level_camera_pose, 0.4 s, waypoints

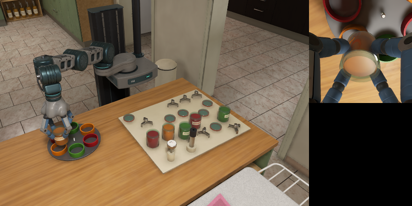R -400 738 818, -3 99 -13, 81 -5 -58, 51, tips 0 -35 156, 35 0 156, 0 35 156, -35 0 156. Base. Camera 847, 0 58 81, 100 0 0
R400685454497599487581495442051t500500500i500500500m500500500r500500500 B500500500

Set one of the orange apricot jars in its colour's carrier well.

R396686451496599486580495441037t500521491i469500485m500469485r531500485
